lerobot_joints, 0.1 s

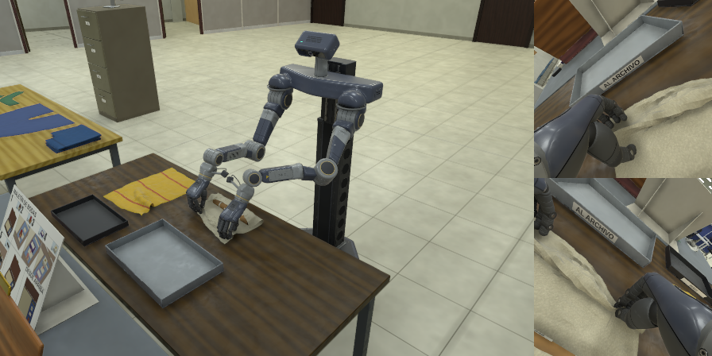R joints -6 49 -5 53 0 -65 10, 694 -116 15, 0 4 -100, 100 2 0, 0, tips 15 43 124, 22 51 126, 4 49 125, -13 47 122, -28 49 109. L joints 10 62 -59 47 30 -57 36, 710 94 15, 2 -3 -100, -100 -2 -2, 47, tips 15 -17 124, 21 -77 125, 4 -81 125, -13 -77 121, -27 -79 109. Torso joints 531. Base. Camera 1560 1158 990, -62 -62 -48, -70 71 -1
{"right_j1.pos": -5.8, "right_j2.pos": 49.1, "right_j3.pos": -4.7, "right_j4.pos": 53.1, "right_j5.pos": -0.1, "right_j6.pos": -64.9, "right_j7.pos": 9.6, "right_grip.pos": 0, "right_thumb_x.pos": 14.7, "right_thumb_y.pos": 42.6, "right_thumb_z.pos": 124.3, "right_index_x.pos": 22.1, "right_index_y.pos": 51.1, "right_index_z.pos": 125.9, "right_middle_x.pos": 3.5, "right_middle_y.pos": 49.3, "right_middle_z.pos": 124.6, "right_ring_x.pos": -12.6, "right_ring_y.pos": 46.6, "right_ring_z.pos": 122.0, "right_little_x.pos": -27.5, "right_little_y.pos": 49.2, "right_little_z.pos": 109.3, "left_j1.pos": 9.9, "left_j2.pos": 62.3, "left_j3.pos": -59.0, "left_j4.pos": 46.9, "left_j5.pos": 29.6, "left_j6.pos": -57.3, "left_j7.pos": 36.1, "left_grip.pos": 48, "left_thumb_x.pos": 14.9, "left_thumb_y.pos": -17.4, "left_thumb_z.pos": 124.1, "left_index_x.pos": 21.1, "left_index_y.pos": -76.7, "left_index_z.pos": 125.5, "left_middle_x.pos": 4.3, "left_middle_y.pos": -81.2, "left_middle_z.pos": 125.2, "left_ring_x.pos": -12.7, "left_ring_y.pos": -76.9, "left_ring_z.pos": 121.4, "left_little_x.pos": -27.0, "left_little_y.pos": -78.8, "left_little_z.pos": 109.2, "t1.pos": 531.1, "forward.pos": 0.0, "left.pos": 0.0, "turn_left.pos": 0.0}

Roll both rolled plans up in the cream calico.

{"right_j1.pos": -5.8, "right_j2.pos": 49.1, "right_j3.pos": -4.7, "right_j4.pos": 52.9, "right_j5.pos": -0.2, "right_j6.pos": -64.7, "right_j7.pos": 9.6, "right_grip.pos": 0, "right_thumb_x.pos": 21.4, "right_thumb_y.pos": 86.0, "right_thumb_z.pos": 96.1, "right_index_x.pos": 17.4, "right_index_y.pos": 23.2, "right_index_z.pos": 110.7, "right_middle_x.pos": 5.0, "right_middle_y.pos": 38.0, "right_middle_z.pos": 118.0, "right_ring_x.pos": -12.6, "right_ring_y.pos": 46.5, "right_ring_z.pos": 122.0, "right_little_x.pos": -27.5, "right_little_y.pos": 50.0, "right_little_z.pos": 109.3, "left_j1.pos": 10.3, "left_j2.pos": 61.6, "left_j3.pos": -59.2, "left_j4.pos": 47.8, "left_j5.pos": 29.1, "left_j6.pos": -57.4, "left_j7.pos": 36.5, "left_grip.pos": 0, "left_thumb_x.pos": 19.9, "left_thumb_y.pos": -62.4, "left_thumb_z.pos": 107.1, "left_index_x.pos": 20.1, "left_index_y.pos": -52.7, "left_index_z.pos": 119.5, "left_middle_x.pos": 4.3, "left_middle_y.pos": -67.2, "left_middle_z.pos": 122.2, "left_ring_x.pos": -12.7, "left_ring_y.pos": -73.9, "left_ring_z.pos": 121.4, "left_little_x.pos": -27.0, "left_little_y.pos": -75.8, "left_little_z.pos": 109.3, "t1.pos": 530.8, "forward.pos": 0.1, "left.pos": 0.2, "turn_left.pos": 0.0}
